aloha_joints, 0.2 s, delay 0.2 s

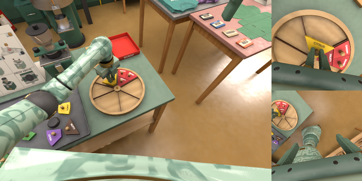R joints 134 46 -92 110 -103 132 -160, 362 -197 1285, 0 0 -100, 0 -100 0, 110. L joints 45 17 -40 78 81 -125 -49, 515 164 859, 1 -1 -100, 80 -60 1, 13. Torso joints 375. Base. Camera 122 5 1397, 53 4 -85, 8 -100 0
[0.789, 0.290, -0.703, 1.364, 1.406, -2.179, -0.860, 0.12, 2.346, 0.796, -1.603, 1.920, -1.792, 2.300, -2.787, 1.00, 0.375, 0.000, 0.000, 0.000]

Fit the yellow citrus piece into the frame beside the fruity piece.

[0.789, 0.283, -0.707, 1.346, 1.388, -2.158, -0.886, 0.00, 2.346, 0.796, -1.603, 1.920, -1.792, 2.300, -2.787, 1.00, 0.375, 0.000, 0.000, 0.000]
